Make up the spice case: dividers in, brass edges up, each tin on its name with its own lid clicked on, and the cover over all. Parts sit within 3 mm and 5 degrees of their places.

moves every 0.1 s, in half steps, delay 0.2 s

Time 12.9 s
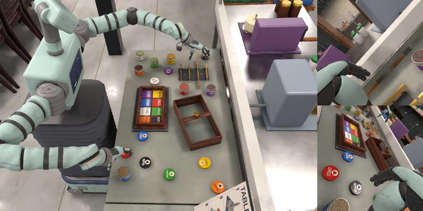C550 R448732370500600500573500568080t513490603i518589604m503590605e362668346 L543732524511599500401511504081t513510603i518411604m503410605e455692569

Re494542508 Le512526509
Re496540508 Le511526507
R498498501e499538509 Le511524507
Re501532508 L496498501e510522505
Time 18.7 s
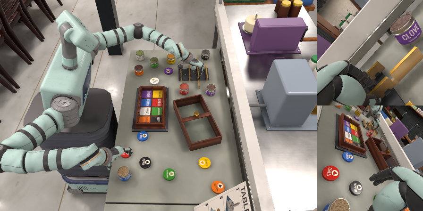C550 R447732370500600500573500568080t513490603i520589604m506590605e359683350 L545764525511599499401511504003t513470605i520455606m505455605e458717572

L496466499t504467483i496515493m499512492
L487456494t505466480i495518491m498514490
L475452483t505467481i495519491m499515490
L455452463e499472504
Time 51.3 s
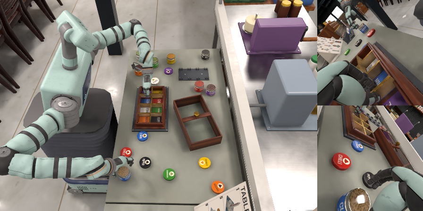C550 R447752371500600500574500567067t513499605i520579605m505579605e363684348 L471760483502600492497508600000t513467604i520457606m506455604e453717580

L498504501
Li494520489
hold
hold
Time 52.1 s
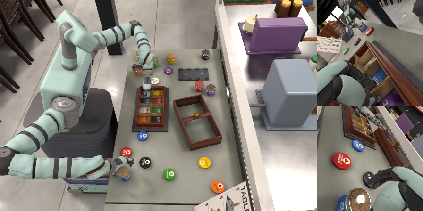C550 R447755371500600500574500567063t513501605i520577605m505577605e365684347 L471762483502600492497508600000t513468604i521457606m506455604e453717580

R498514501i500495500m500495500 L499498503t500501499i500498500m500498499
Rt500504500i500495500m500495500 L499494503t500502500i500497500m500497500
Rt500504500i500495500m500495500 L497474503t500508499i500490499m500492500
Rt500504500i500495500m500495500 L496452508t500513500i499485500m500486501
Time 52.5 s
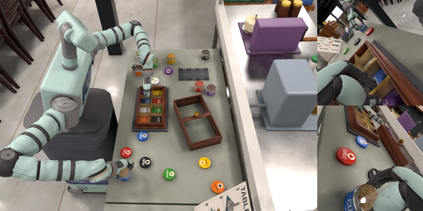C550 R448760371500600500574500567051t513506605i520571605m505571605e366685347 L471762483502600493497507600005t513471604i521454606m506453604e453717580

Rt500499500i500495500m500498500 L492448526t500516500i500482500m500483501
Rt500507500i500497500m500497500 L485456548503500501500t500517500i499481500m500481500
R499496503t501522497i499492499m500491498 L477466574t500518500i500482500m500481500
Rt503536491i499486497m500485495 L473472594503500501500t500514500i500485499
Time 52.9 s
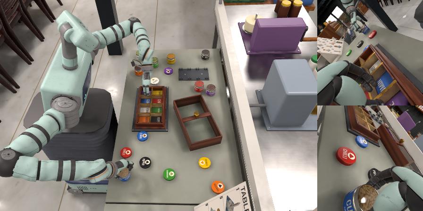C550 R448760371500600500574500567048t513507605i520567605m505568605e366684347 L470753487502600493497507600034t513484604i520438606m506438606e449710585

Rt503537489i499483496m500483494 L472480603505500502500
R499494504t503538489i498480496m500480494 L470486604505500502500m499497500
R505480515 L470492604505498502500i500499500
R512464530m499480494 L473496605505498502500
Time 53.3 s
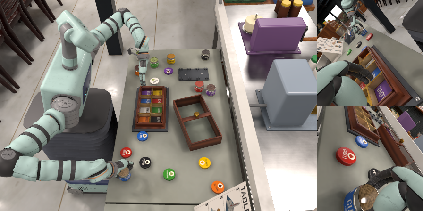C550 R448760371500600500574500567044t513511604i520567605m505567605e367684347 L465748508501600495497505600066t513500604i520421605m506422605e429700599

R524458557t503538488i498481496m499481494 L474502602505500502500
R535460581 L473510594505500502500
R540464596 L480520570
R541468604 L487526543503500501500
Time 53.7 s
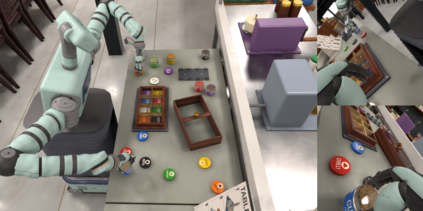C550 R452753380500600500574500567044t513510605i520566605m505567605e372682345 L459748529501600498496502600067t513501604i520421605m505421605e407686603

R538472610 L495516521
R535474613
R529474613501500497500
R525476614e629518512
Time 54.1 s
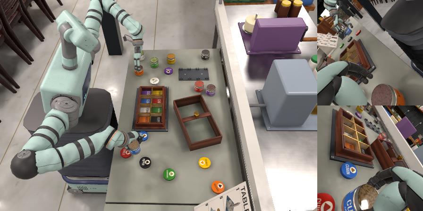C550 R461747404499600499574501567043t513510605i520566605m505567605e393685342 L457753538500600499495501600067t513501604i520421605m505421605e404684602

R524480617 L496498501
R522482617
R516486617
R512488619
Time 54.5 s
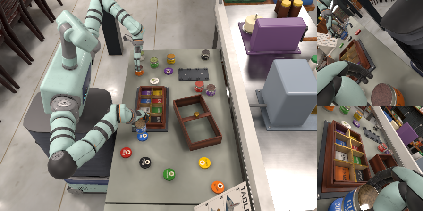C550 R467742429500600500574500567043t513510605i520566605m505567605e423688348 L457753538500600500495500600067t513501604i520421605m505421605e404683602

R508492620e616496597
R503498618
R498508611
R496516599
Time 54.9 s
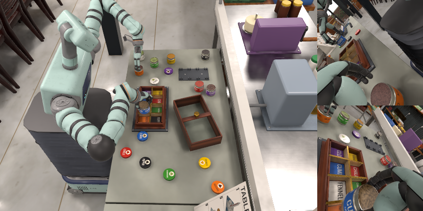C550 R469741456500600500574500567043t513510605i520566605m505567605e448688369 L457753538500600500496500600067t513501604i520421605m505421605e404683602

R496524573
R496528544
R496520518
hold
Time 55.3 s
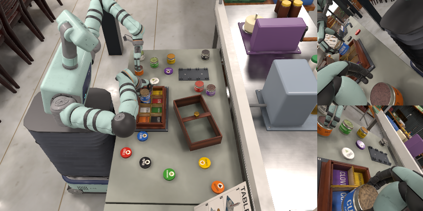C550 R469745475500600500574500567043t513510605i520566605m505567605e459691386 L457753538500600500495500600067t513501604i520421605m505421605e404683602

hold
hold
hold
hold
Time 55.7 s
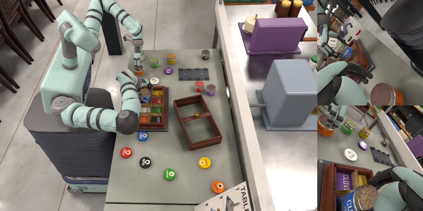C550 R469747477500600500574500567043t513510605i520566605m505567605e459691387 L457753538500600500495500600067t513501604i520421605m505421605e404683602

R499498496
L499496496
R499498496
hold
hold
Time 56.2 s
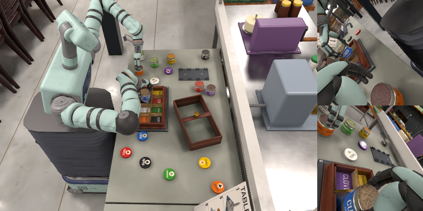C550 R469748476500600500574500567043t513510605i520566605m505567605e459692387 L457753538500600500495500600067t513501604i520421605m505421605e404683602

R498500501501500502500
R496504501
R496512499501500502500
R497520499
R499526498
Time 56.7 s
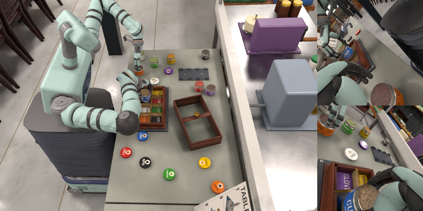C550 R469749477499600500574501567043t513510605i520566605m505567605e460693387 L457753538500600499495501600067t513501604i520421605m505421605e404683602

R497530499
R497522499
R497514499
R497506499
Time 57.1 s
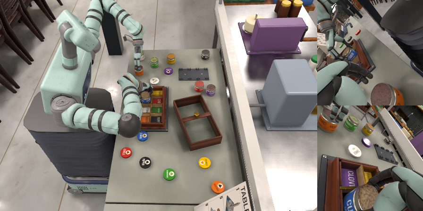C550 R469755477499600500574501567043t513510605i520566605m505567605e461698387 L457753538500600500495500600067t513501604i520421605m505421605e404683602

hold
hold
Rt501520497i499490499m500490498 L497512497t500494500i500506500m500505500
R499496498t500499500i500499500m500499500 L497526497
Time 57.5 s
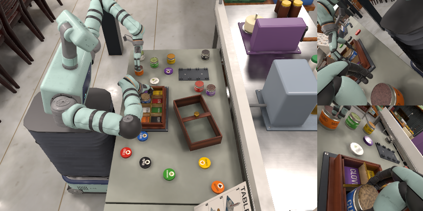C550 R469757477499600500574501567043t513510605i520566605m505567605e461699387 L457753538500600500495500600067t513501604i520421605m505421605e404683602

Ri500501500m500501500 L497528497i500506500
Rt500499500i500502500m500502500 L497524499t500495500i500506500m500505500
Rt500499500i500502500m500502500 L497512499t500495500i500506500m500505500
R497494497t500499500i500503500m500503500 Lt500495500i500505500m500505500
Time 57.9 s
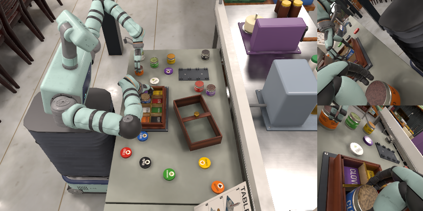C550 R469757477499600500574501567048t513507605i520567606m505568605e461699387 L457758537500600499495501600056t513495604i520427605m505426605e406686603

R497476497t500493499i500508500m500508500 Lt500495500i500505500m500505500
R499458496t500490499i500513500m500513500 L497498499t500501500i499500500m500505500
R504452488500502500500 Lt500494500i499503500m500503499
R515452471500506500500t500495500m500506500 Lt501479497i499509499m500508498
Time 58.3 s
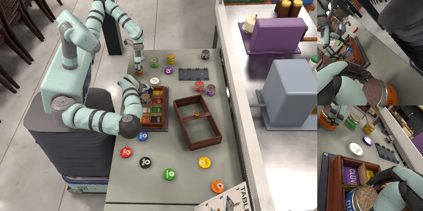C550 R469753476499600500574501567057t513504604i520573606m505574605e460695387 L457759537500600499495501600048t513492604i520432605m505431606e406687603

R533458444500514500500 Lt503466492i499516498m500514496
R548468420500520500500 Lt503463489i499518496m500517495
R559478401500522500500 Lt503463489i498520496m500519495
R564486393499526498500 L499494496
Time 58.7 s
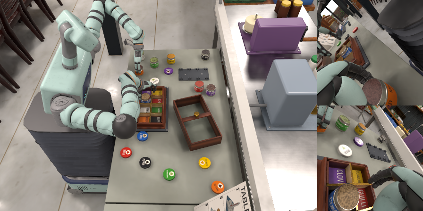C550 R475744468499600501579501562072t513497604i520582606m505582605e454690376 L457760538500600499495501600045t513489604i520433605m505432605e406687603

R568492392499528498500 L499478485502498499500
R568496392500526500500 L501460468502492499500m500519494
R566500392500526500500 L504450439500486500500
R566502392497528499500 L508450413500482500500
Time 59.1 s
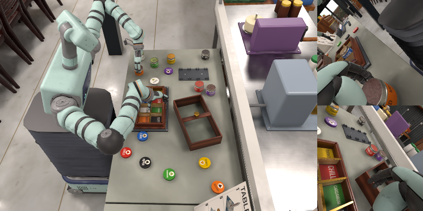C550 R490742445499600501589500545072t513497604i520582606m505582606e442691362 L457757535500600500494500600044t512489605i521433605m505433605e407686603

R568504392497528499500 L510454395500478500500e587550489
R568506392499526498500 L510458389498476501500
R568506392499526498500e485502488 L510460384497476499500
R566506392497528499500e497504497 L510464382497474499500
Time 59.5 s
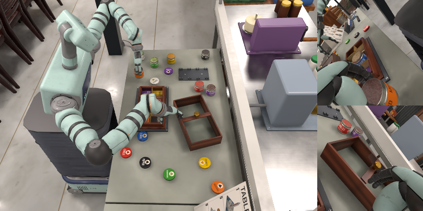C550 R505743421499600501597501526072t513497604i520582606m505582606e436692355 L459747516500600501480499598044t512489605i521433605m505433605e424696600

R567508394497528499500e504512501 L509468380497474499500
R567512394499526498500 L509472380497474499500
R567512394499526498500 L509478380500474500500
R567514394497528497500 L509484380500474500500
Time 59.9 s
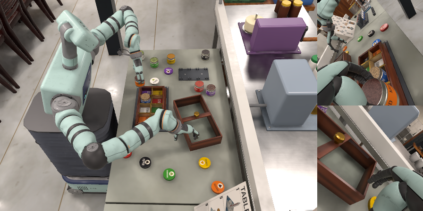C550 R521746397499600501600501506072t513497604i520582606m505582606e435694355 L462740490500600500461500592044t512489605i521433605m505433605e451699581

R568516396497528497500 L509492380497474499500
R566518399497526499500 L510502384497474499500
R562524404497524499500 L509516393499476498500
R557528414497522497500 L508530408499478498500
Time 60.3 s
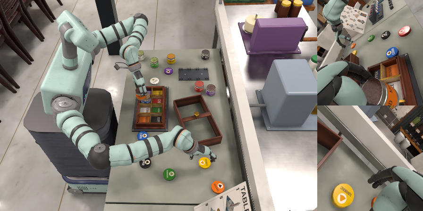C550 R536750373499600501599501486072t513497604i520582606m505582606e442700359 L465738463499600500444499583044t512489605i521433605m505433605e467695552

R542534439497518497500 L504540439497486499500t504463488
R526536465497512497500 L502542470497492499500
R511520488 L499526490
R501504502 L497508499
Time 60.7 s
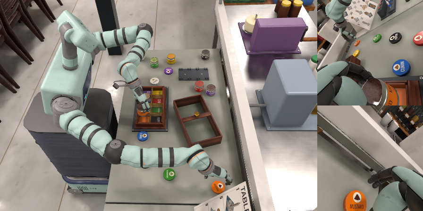C550 R547757355499600501596501471072t513497604i520582606m505582606e452708370 L467745445500600500433500575044t513489604i521433605m505433605e471698535

hold
hold
hold
hold
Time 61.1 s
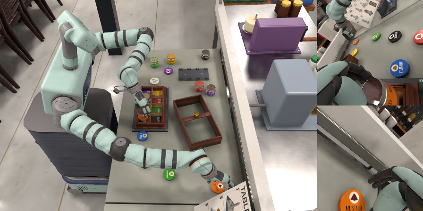C550 R548759354500600500595500470072t513497604i520582606m505582606e452709371 L467747444500600500432500574044t513489604i521433605m505433605e471699534

R496496506 L499498504
R493496511 L498496507
L498496505
R494494506
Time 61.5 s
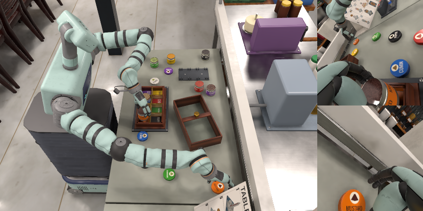C550 R548759355500600500595500470072t513497604i520582606m505582606e452709370 L467748445500600500432500574044t513489604i521433605m505433605e471699535

hold
hold
L499498503
L499500503
L499504503
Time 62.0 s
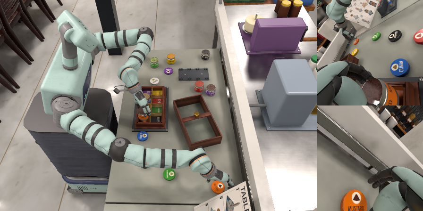C550 R548759355500600500595500470072t513497604i520582606m505582606e452709370 L467748445500600500433500574044t513489604i521433605m505433605e471700535

L498512501
L496520501
L497526503
L499528503
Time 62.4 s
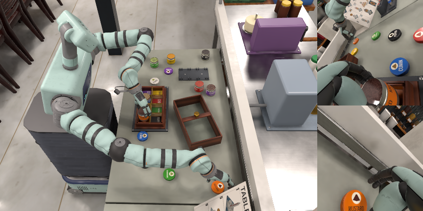C550 R548759355500600500595500470072t513497604i520582606m505582606e452709370 L468750445500600500432500574044t513489604i521433605m505433605e471702535

L499524503
L496514501
L496506501
hold
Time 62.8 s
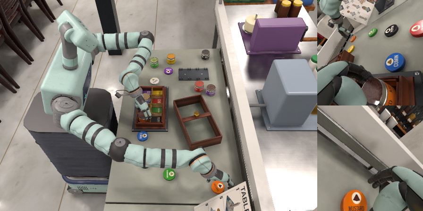C550 R548759355500600500595500470072t513497604i520582606m505582606e452709370 L468756445500600500433500574044t513489604i521433605m505433605e471706534

hold
hold
R496512501t500506500i500496500m500496500 Lt502480497i499510499m500510498
R496526501 L499498503t500499500i500500501m500501500
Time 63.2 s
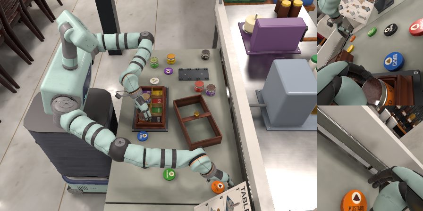C550 R548759355500600500595500470072t513497604i520582606m505582606e452709370 L467757445500600500433500574044t513489604i521433605m505433605e471706534

R497530503t500506500i500496500m500496500 Lt500501500i500499500m500499500
R495528504t500506500i500496500m500495500 Lt500501500i500499500m500499500
R495514504t500506500i500496500m500495500 L497498503t500501500i500498500m500498500
Rt500506500i500496500m500495500 L497494503t500502500i500497500m500497500
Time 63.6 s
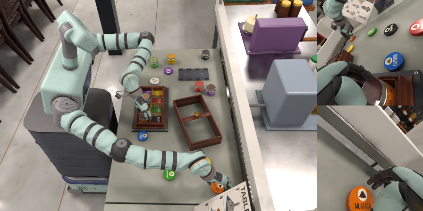C550 R548766355500600500595500470061t513503604i520577606m505577606e452712371 L468757445500600500433500574049t513492605i521431606m505431605e471706534

Rt500505500i500496500m500495500 L497476503t500508500i499491500m500491500
Rt500505500i500496500m500495500 L499458503t500510500i499489500m500488500
Rt499500500i500496500m500500499 L509454507t500507500i499493500m500492500
Ri500496500m500501500 L523458517500502500500m501498500
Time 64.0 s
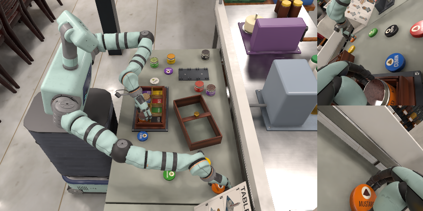C550 R548767355500600500595500470051t513508604i520572606m505572606e452713371 L468752445500600500433500574063t513498605i520423606m505423606e471703535

Rt500507500i500498500m500496499 L546464535500506500500
R497496503t502523497i499492499m500489498 L568468550500510500500t500499500
Rt503535491i499485498m500483496 L583476562500512500500
R494492506t504537489i498482498m500482496 L591484566500512500500
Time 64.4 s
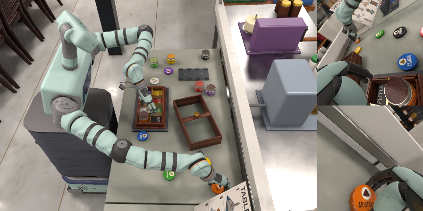C550 R548767355501600500595500470049t513510605i520571606m505571605e453713371 L478745452500600500436500577068t513501605i520421606m506421606e470700545

R486472513500498500500t503537488i498481497m500480495 L595490566500512500500
R474448524500492500500i498480497e479462469 L596492568500512500500
R455438547500484500500 L594494569501512497500e490528531
R434442572500478500500 L592498570501512497500
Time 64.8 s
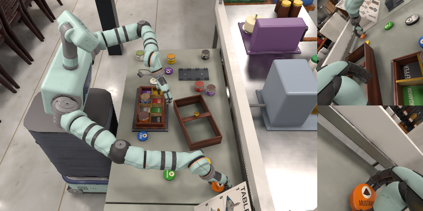C550 R546762358501600500596499473046t513512605i521570605m505571605e449708367 L499743466499600500443500582067t513500605i520421606m506421606e466704557

R420452587501472502500 L592502570499512498500
R416460593503468501500 L593504567499512498500
R415468595503468501500 L595508566501512497500
R413474598501468504500 L594512564501512497500
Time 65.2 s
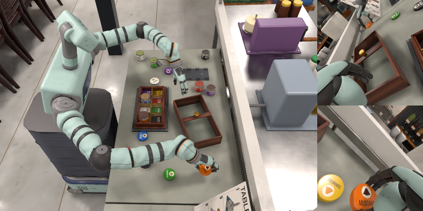C550 R530752375502600499600498492046t513512605i521570605m505571605e436698354 L520743482499600500451500587067t513500605i520421606m506421606e465709560

R412478599501466504500 L588518563501512497500
R412482599501466502500 L577524556501510497500
R412486599501468502500 L554530540501508497500
R412488600503468503500e493486498 L532532525
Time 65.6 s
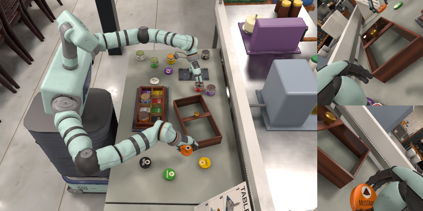C550 R512748396501600499599499516046t513512605i521570605m505571605e427694350 L540748495499600499460500591067t513500605i520421606m506421606e468712551

R412490600503466503500 L512520511
R412490599501466502500 L501504502
R412492599501466502500
R412494600501468502500
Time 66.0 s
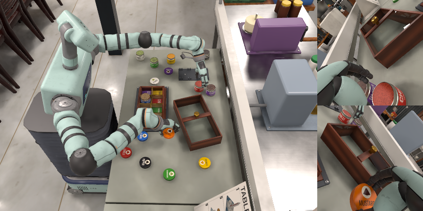C550 R493746417501600499592499540046t513512605i521570605m505571605e426691349 L545753499500600500461500592067t513500605i520421606m506421606e469714546

R414496600501468502500
R418498594501468502500
R430500577501472502500t504536488i497480496 L496496501
R446500559503480501500e535498526
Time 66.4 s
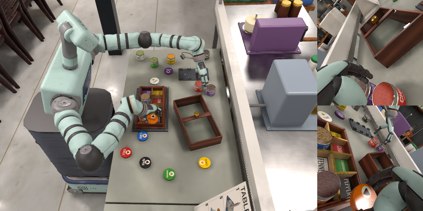C550 R474746438501600499580500560046t513512605i521570605m505571605e433691354 L545753499500600500461500592067t513500605i520421606m506421606e469714546

R469498534503488501500e521498518
R488496513
hold
hold
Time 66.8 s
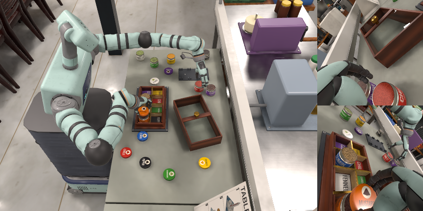C550 R467746446500600500574500568046t514512605i521570605m505571605e437691357 L545753499500600500461500592067t513500605i520421606m506421606e469714546

hold
R498498501
L494496500
L493496498
L494496500
hold
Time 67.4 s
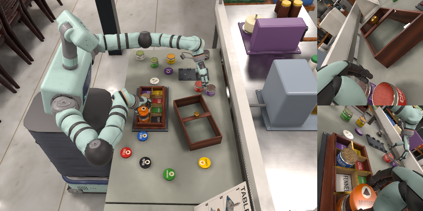C550 R467746446500600500574500568046t514512605i521570605m505571605e437691357 L544752498500600500461500592067t513500605i520421606m506421606e469714547

hold
R497508499
R497518497
R497520497
